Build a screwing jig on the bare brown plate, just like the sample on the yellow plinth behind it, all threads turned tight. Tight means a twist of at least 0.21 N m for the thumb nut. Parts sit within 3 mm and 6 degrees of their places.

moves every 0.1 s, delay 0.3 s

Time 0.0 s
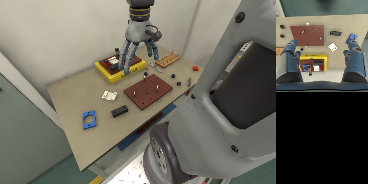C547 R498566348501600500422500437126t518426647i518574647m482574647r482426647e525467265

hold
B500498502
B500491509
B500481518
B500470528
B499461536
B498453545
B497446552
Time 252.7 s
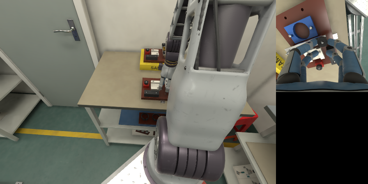C547 R535618366500600500457500410025t519481647i518522647m482518646r482483646e528475315

R509500504500564501500i500482494r500511496
R510500502500564501500t500512496i500481494m500493498r500507498
R511500499500564500500
R510500497500565500500
R509500495500565500500i500481493
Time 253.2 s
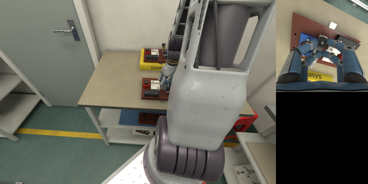C547 R538618368500600500401500489020t519483646i518520646m482507642r482494642e530476317

R508500493500565500500
R506500492500565500500t500510496i500483494m500497498r500503498
R504500491500564501500r500502498
R502500490501564501500i500484495m500498499r500502499
R500500490500565500500i500484494
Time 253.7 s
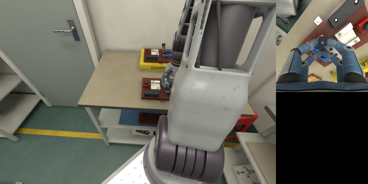C547 R543618366500600500446500584020t519483647i518520647m482507643r482494643e531476315

R497500490500565500500t500512495i500482493m500496498r500505498
R495500491500565500500
R494500492500564500500m500495498
R492500494500564501500
R491500496500565501500
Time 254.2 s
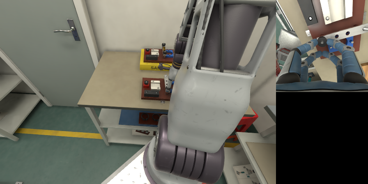C547 R542618361500600500552500585020t519483647i518519647m482507642r482494643e531474312

R490500498500565501500
R490500501500565500500
R490500503500565500500
R491500505500565500500
R493500507500565501500
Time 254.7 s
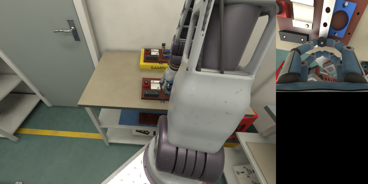C547 R538618359500600500600500491020t519482647i518519646m482506643r482494643e529474312

R494500508500564501500
R496500509500560501500
R498500506500540500500
hold
R500500501500503500500
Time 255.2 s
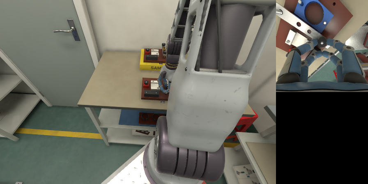C547 R534618362500600500537500407020t519482646i518519646m482506643r482494643e528475314

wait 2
Rt500506498i500491497m500498499r500502499
R500500500501499500500t500499500i500499500m500499500r500501500
R500500499500497500500i500501500m500501500r500499500
R500500498500492500500t500499500
R501500496500474499500t500499500m500501500r500499500
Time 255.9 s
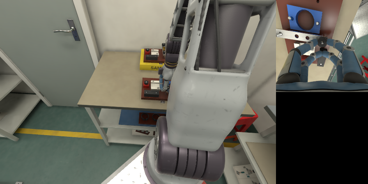C547 R534618364500600500513500401021t519483646i518520647m482507643r482494643e527475314

R502500493500454499500i500501500m500502500r500499500
R504500491500441499500t500496500i500504500m500504500r500496500
R506500492500437500500
R508500494500436500500
R509500496500436499500t500500499i500500499m500507502r500492502
